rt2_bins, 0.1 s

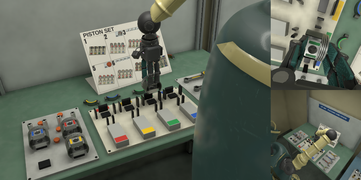R 687 -176 127, 0 -1 -100, 98 -21 0, 45. Base. Camera -108 410 675, 72 -46 -52, -56 -82 -5

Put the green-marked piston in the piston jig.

0 128 128 126 129 128 128 176 128 128 128
